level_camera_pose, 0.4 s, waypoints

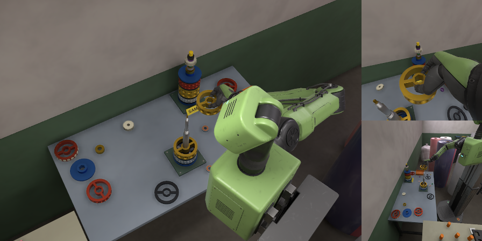R 148 1235 986, -56 82 12, 10 -8 99, 18, tips 16 24 124, 16 70 125, 7 45 63, -11 43 56. Base. Camera 1590, 1 81 58, 100 -2 0
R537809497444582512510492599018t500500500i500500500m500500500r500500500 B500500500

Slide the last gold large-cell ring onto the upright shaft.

R523798485444580519519491598004t503521494i503479494
